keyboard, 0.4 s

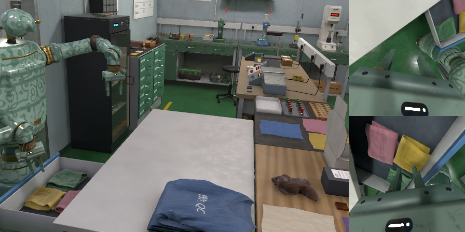R -564 762 1334, 20 97 12, -89 23 -40, 28. L -298 518 1769, 1 100 0, -84 1 -54, 60. Base. Camera 1599, 2 34 94, 100 -5 0

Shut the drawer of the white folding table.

R> a31 f4 w5 i6 e6 l8
